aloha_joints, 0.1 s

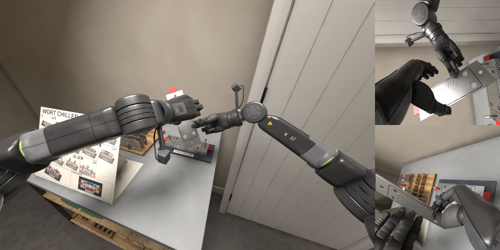R joints 94 35 -65 81 -76 53 -99, 640 -21 209, -19 95 -23, 86 4 -52, 0, tips 14 42 123, 24 54 125, 6 54 124, -10 43 56, -22 42 51. L joints 109 34 -75 111 45 -57 2, 613 17 261, 82 8 -57, -25 94 -24, 84, tips 15 3 125, 21 -96 126, 4 -97 126, -12 -97 122, -27 -97 106. Torso joints 142. Base. Head 1 18. Camera 209 1 477, 85 1 -52, 1 -100 0
[1.900, 0.586, -1.312, 1.930, 0.784, -0.994, 0.031, 0.87, 0.015, 0.003, 0.125, 0.021, -0.096, 0.126, 0.004, -0.097, 0.126, -0.012, -0.097, 0.122, -0.027, -0.097, 0.106, 1.632, 0.613, -1.129, 1.418, -1.333, 0.918, -1.735, 0.00, 0.014, 0.042, 0.123, 0.024, 0.054, 0.125, 0.006, 0.054, 0.124, -0.010, 0.043, 0.056, -0.022, 0.042, 0.051, 0.142, 0.000, 0.000, 0.000, 0.011, 0.320]

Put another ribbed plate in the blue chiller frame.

[1.894, 0.585, -1.313, 1.920, 0.786, -0.985, 0.028, 0.87, 0.015, 0.003, 0.125, 0.021, -0.096, 0.126, 0.004, -0.097, 0.126, -0.012, -0.097, 0.122, -0.027, -0.097, 0.106, 1.632, 0.613, -1.128, 1.419, -1.333, 0.916, -1.736, 0.00, 0.019, 0.081, 0.099, 0.018, 0.031, 0.112, 0.005, 0.034, 0.112, -0.010, 0.042, 0.056, -0.021, 0.041, 0.052, 0.142, 0.000, 0.000, 0.000, 0.011, 0.320]
